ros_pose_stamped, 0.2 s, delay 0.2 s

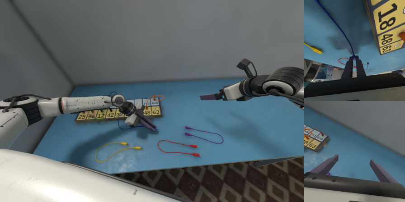R 594 -201 227, 61 24 -76, 54 -82 18, 128. L 416 78 43, -3 -70 -72, 100 -7 3, 12. Base. Head 14 48. Camera 146 19 588, 65 16 -74, 24 -97 0
right_pose: {position: {x: 0.5940, y: -0.2007, z: 0.2274}, orientation: {x: -0.889, y: -0.298, z: -0.347, w: 0.016}}
right_gripper: {position: 0.1280}
left_pose: {position: {x: 0.4159, y: 0.0779, z: 0.0433}, orientation: {x: 0.682, y: 0.627, z: -0.266, w: 0.267}}
left_gripper: {position: 0.0118}
base: {forward: 0.0000, left: 0.0000, turn_left: 0.000}
head: {pan: 0.246, tilt: 0.840}

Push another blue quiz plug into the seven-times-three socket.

right_pose: {position: {x: 0.5939, y: -0.2009, z: 0.2273}, orientation: {x: -0.889, y: -0.298, z: -0.347, w: 0.016}}
left_pose: {position: {x: 0.4593, y: 0.1000, z: 0.1404}, orientation: {x: 0.790, y: 0.521, z: -0.100, w: 0.307}}
left_gripper: {position: 0.0000}
base: {forward: -0.0001, left: 0.0000, turn_left: 0.000}
